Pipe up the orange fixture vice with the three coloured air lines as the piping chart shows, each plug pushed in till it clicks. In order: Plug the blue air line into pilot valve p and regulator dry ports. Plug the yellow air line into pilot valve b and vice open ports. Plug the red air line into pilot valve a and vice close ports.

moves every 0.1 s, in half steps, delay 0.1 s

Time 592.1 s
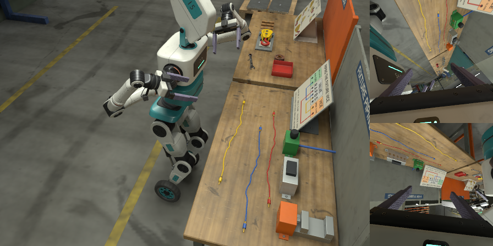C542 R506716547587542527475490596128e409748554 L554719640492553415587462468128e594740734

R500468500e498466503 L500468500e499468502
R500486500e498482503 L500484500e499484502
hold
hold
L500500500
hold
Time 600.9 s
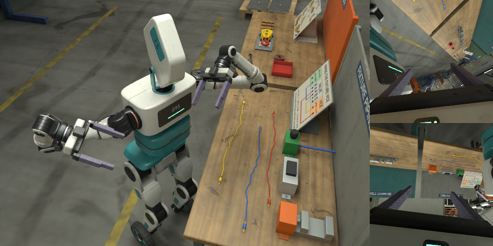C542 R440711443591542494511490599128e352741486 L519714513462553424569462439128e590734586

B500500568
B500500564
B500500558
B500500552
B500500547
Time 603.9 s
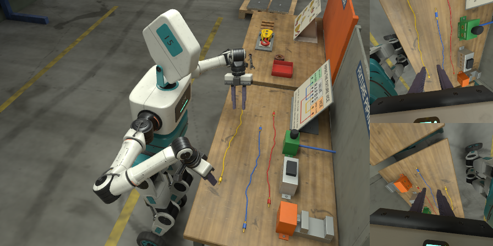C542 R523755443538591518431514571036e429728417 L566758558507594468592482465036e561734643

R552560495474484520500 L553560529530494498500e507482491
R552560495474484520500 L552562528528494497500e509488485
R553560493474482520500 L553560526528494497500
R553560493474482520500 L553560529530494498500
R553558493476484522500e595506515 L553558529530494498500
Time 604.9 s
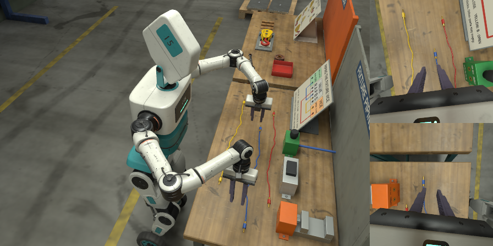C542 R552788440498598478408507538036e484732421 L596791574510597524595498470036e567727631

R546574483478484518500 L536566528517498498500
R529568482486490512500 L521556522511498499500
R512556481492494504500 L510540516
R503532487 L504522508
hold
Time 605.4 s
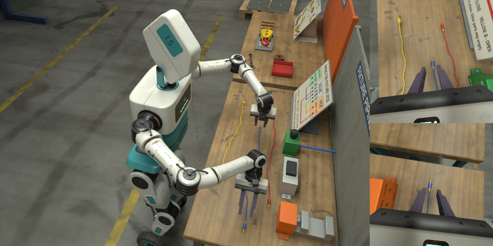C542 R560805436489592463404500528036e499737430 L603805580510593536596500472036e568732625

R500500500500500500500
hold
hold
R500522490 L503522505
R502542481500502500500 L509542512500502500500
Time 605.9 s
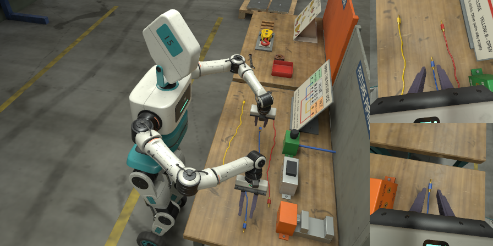C542 R560805436489592463404500528036e499737430 L603806580510593535596500472036e568733626

R502548478 L512548514
R502542481 L510540513
R499532484 L507532511
R497524490 L504524508
R498512496 L501514506
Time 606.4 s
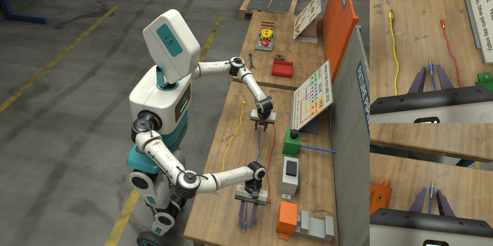C542 R560816431489592463404500529036e498742430 L605817584510593535596500471036e568737626

R500504497
hold
R500504497500500500465 L500506503500500500464
hold
hold
hold
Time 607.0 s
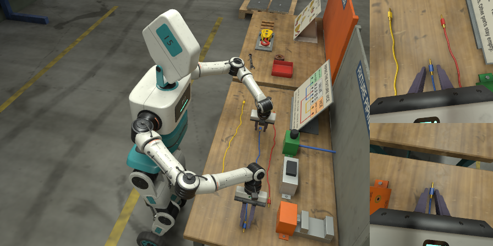C542 R560817430489593464404500529014e498742430 L605817584511593535596500471035e568738627

hold
hold
hold
hold
R502478504500496500500 L501478498500506500500
R503448510500490500500 L501450496500512500500
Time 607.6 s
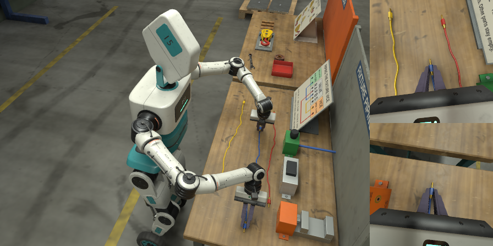C542 R560817430489592463404500528014e498742430 L605817584511593535596500471013e568738627

R509416517501484498500 L502418491500516500500
R510404523501478498500 L501404486500522500500
R518404532501474498500 L502404481500528500500
R524414541501470498500 L504412478500532500500
R529426548501466498500 L505428474500534500500
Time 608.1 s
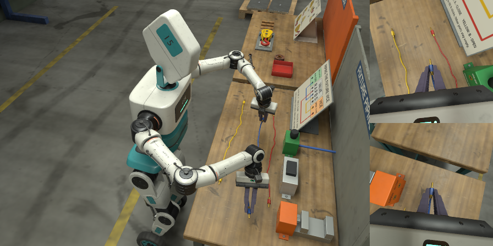C542 R564794437499593463400502509014e497733428 L606794580518593531587499451013e567729630

R531440552501464498500 L508442471498534499500
R534454554502464497500 L509454469498534499500
R536464558502464497500 L509464469498536499500
R537470560502464497500 L507472468498536499500
R536476561501464498500 L509476466498534499500
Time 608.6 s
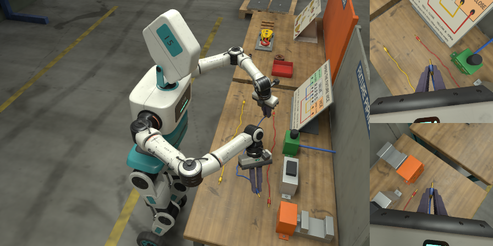C542 R573780452513593466403504475014e501726432 L608780572528593522566498425013e567722629

R538484562501464496500 L509482466498534499500
R539490564501466496500 L509488466498534499500
R538492562502464497500 L509490466497534500500
R539492564502464497500 L509494466497534500500
R539494564502464497500 L509498466498534499500
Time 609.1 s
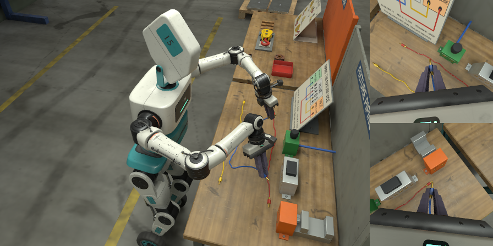C542 R583776469526593474418507444014e508724438 L610776563534593510538496408013e567720628

R536496564502464497500 L507502468498532499500
R535502563502464497500 L506506469498532499500e500498500
R536510561502464497500 L508512471498532499500
R534522557502464497500 L508518471498534499500
R533534551501466496500 L508528471498534499500
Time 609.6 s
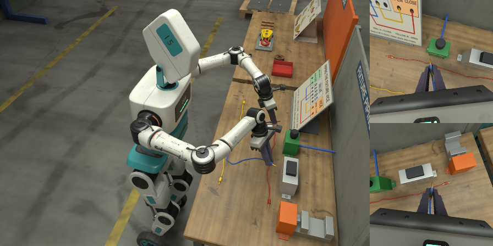C542 R593777486535593486442510419014e514724445 L612778554537593498508495400013e567721627

R530550543501468496500 L508544471498534499500
R524564537502470497500 L508564473497534500500
R517580524502476497500 L509578479497528500500
R513588513502482497500 L507586488498522499500
R508580506501486498500 L503580492498516499500
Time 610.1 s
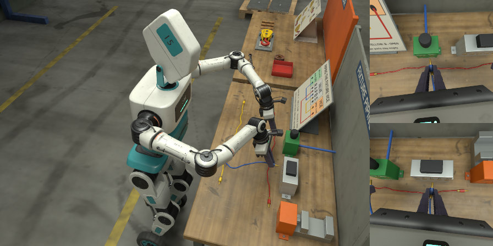C542 R600794496539592497466512407014e516733448 L615794547534593486478494403013e568728628

R504564501501490498500 L502564497498510499500
R501538498500494500500 L501540498
R500518497500498500500 L500518500500502500500
hold
L500500500
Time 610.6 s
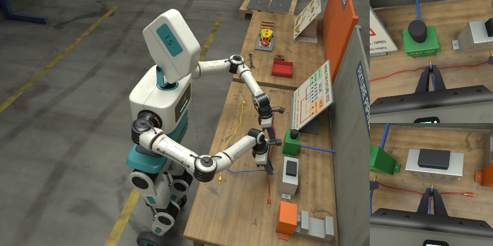C542 R601806496540592500472513405014e515740448 L615806547534593484471494404013e567735628

hold
hold
R514500498 L513498493
R528500497 L527496485
R526500495 L524498488
R515498497 L515500494
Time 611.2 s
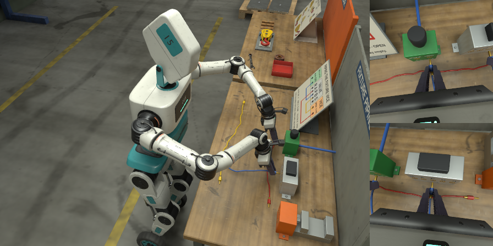C542 R604806496540592501472513405014e517740450 L619806545534593484471494404013e568735626

R510498497 L508498496
R510498497 L507498498
L507500498
hold
hold
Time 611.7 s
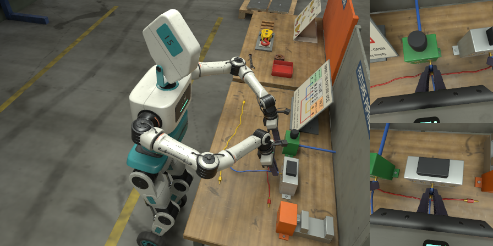C542 R606806495540592500472513405014e518740452 L621806544534593484472494404013e569735624

R510500497 L510498497
R519498495 L518498494
R526498492 L527498491
R529498492 L531498489
R532498492 L530498491
R536500490 L534498489
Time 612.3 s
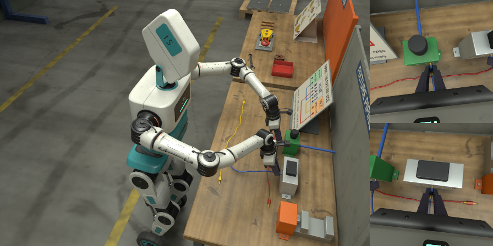C542 R609806494538592501472512405014e519740455 L623806544532594485472494404013e569735621

R533500490 L534500489
L525498491
R516498495 L515498494
R507498498 L508498496
R502498501 L501498498
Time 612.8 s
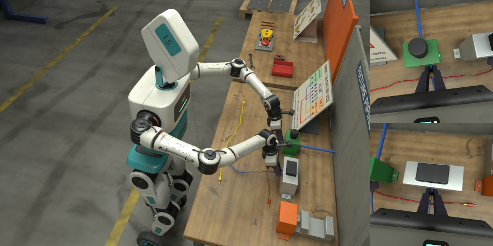C542 R610806494537593501472512405014e520740456 L625806543531594485472494404013e570735620

R496498502 L496498499
R496498502 L496498499
hold
hold
R499498502 L498498499
R502498501500500500510 L501498498500500500510
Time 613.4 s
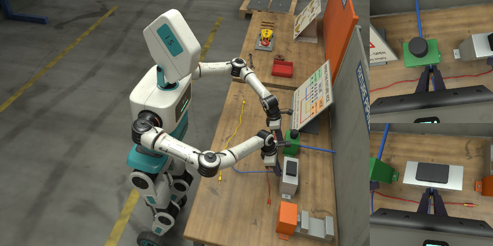C542 R610806494540592500472513405014e519740454 L625806543534593484472494404013e569735622

R502498501500500500508 L501498498500500500508
hold
hold
hold
hold
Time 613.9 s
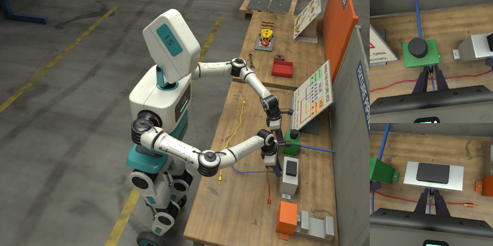C542 R610806494540592500472513405022e519740454 L625806543534593484472494404021e569735621

hold
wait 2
R488476499 L491474505
R476454499500502500500 L481450515500498500500
R458442505500514500500 L469438537500488500500
R443448509499524502515 L462446559502476501515
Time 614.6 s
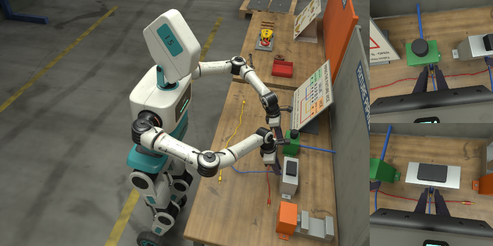C542 R608801494540592500471513405022e518738452 L623801544534593484472494404021e569733624

R440466512498530503500 L466468573502468501500
R445486513499534504500 L473490577502464501500e482484546
R449498513499536504500 L476502580503464502500
R449502513499536504500 L475504577503464502500
R449504513498534506500 L475506577502464501500
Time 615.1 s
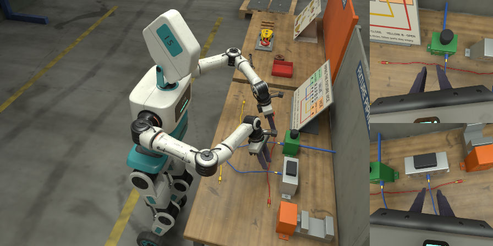C542 R593793496537592488445511417037e517733449 L614793563537593495501495400036e564728637

R449506513498534506500 L475506577503464500500
R451506515498534503500 L475506577503462502500
R451506515498534503500 L475504577503462502500
R449504513499536504500 L474504576502464501500
R449504513499536504500 L474506576503464500500
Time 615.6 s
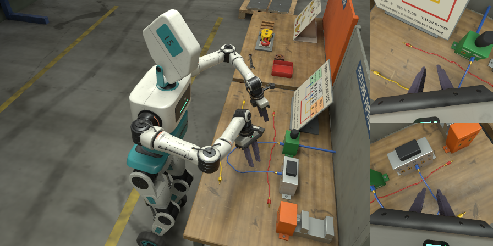C542 R579794500528593476421508439037e519733453 L607794585535593510535496406036e557729649

R451504515498534503500 L474506576503464500500
R449506516499534504500e509488517 L474506576503464502500
R448504515499536504500e511474519 L473504577503462502500
R449504513498536503500e508472519 L473504577502462501500e485502516
R449504516498534503500e508476519 L472506575502464501500
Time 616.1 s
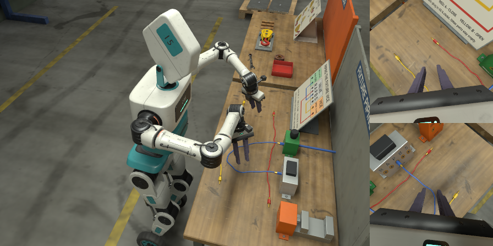C542 R565795504515593467405505468037e522731458 L600796606529593523565498424036e549729659

R449506516499534504500e506474518 L474506576502464501500
R448506515499534504500e505474516 L473506577502464501500
R449508513500536503500e505480516 L474506576503464500500
R447516512500536503500e503482510 L474514579503464500500
R449526506499532504500e503488510 L475528577502466501500
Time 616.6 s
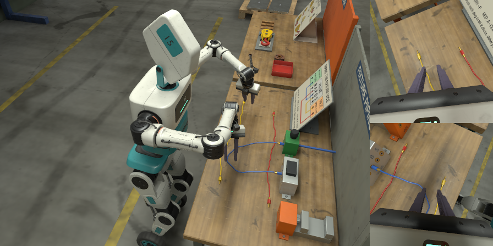C542 R551797508501593463400502501037e524724463 L592797627519593533587499451036e539731668

R463536499498524503500e502504504 L485538562502476501500
R476538492499514502500 L496540540502488501500
R488526493502506501500 L500526520
hold
L500500500
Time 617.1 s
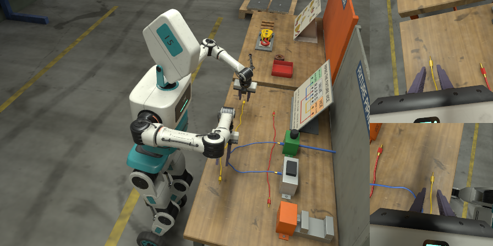C542 R542805508492592463402500520037e524725463 L589806641512592537595501468036e532732672

hold
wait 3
L501500498
hold
hold
hold
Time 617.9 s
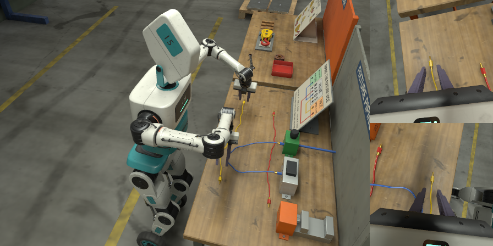C542 R542805508492593463402500520037e524725463 L589806641512592537595500468036e532732672

R498500483500498500500
R493500467
R492500461500498500500
R494500465500496500500
R496500479
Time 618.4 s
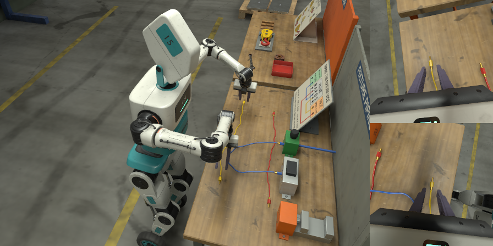C542 R540805501493593463402500518037e522724458 L589806640512592537595500468036e532732672

hold
hold
hold
R498522493 L501520508
R497542485 L504540518
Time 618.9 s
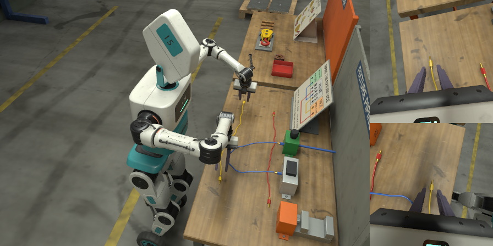C542 R540806499494593463402500518037e520724456 L589806641512592536595500468036e532732672

R498546483 L505546519
R498538486 L505538516
R497530488500502500500 L505530514
R497522490 L503522510
R499512494 L502512504
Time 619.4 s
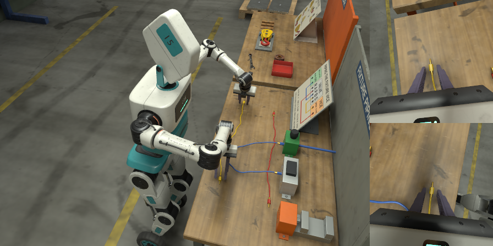C542 R539816495493593463402500518037e520729454 L590817645512592537595501468036e532733672

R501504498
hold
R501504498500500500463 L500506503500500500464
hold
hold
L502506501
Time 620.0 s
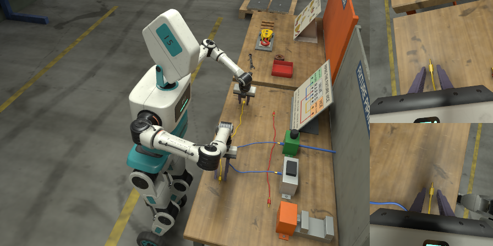C542 R539817495493593463402500518029e519730453 L590817645512592536595500468033e531733672

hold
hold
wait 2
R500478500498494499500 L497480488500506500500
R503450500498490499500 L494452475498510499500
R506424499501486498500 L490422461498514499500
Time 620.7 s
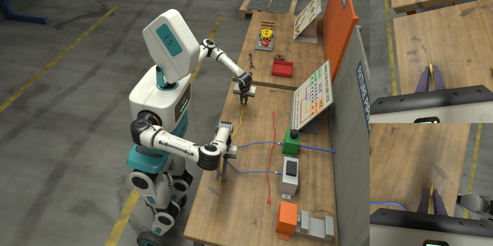C542 R539815495494593463401500517014e519729453 L590816645513592536594500466013e531733672

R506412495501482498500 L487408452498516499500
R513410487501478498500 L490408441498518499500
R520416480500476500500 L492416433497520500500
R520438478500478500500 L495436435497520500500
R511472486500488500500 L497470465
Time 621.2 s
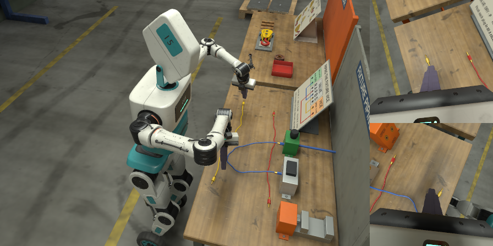C542 R542793492503593464400502498000e514716448 L587793630520593531587497451000e532730672

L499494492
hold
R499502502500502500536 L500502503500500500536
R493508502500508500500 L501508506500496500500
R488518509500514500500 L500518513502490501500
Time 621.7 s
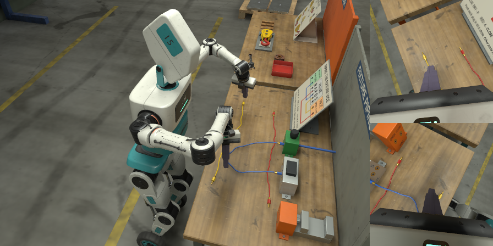C542 R544789491505593464400502493000e513714446 L587789626522593530585497447000e534730671

R483528515499522502500 L501530521502486501500
R479534517499528502500 L502536527502484501500
R476536517499532502500 L504540531502480501500
R475538519500532503500 L503542532502478501500
R477538520500530503500 L504538531503480500500
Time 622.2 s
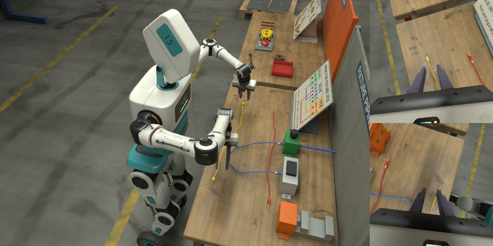C542 R539797494496593463401501515036e516719450 L588797632516593534591499459036e534731671

R478536518500528500500 L503534528503484500500
R482528514500524500500 L502528520502488501500
R487520510500518500500 L502518514502490501500
L499510507
R498502503500502500500
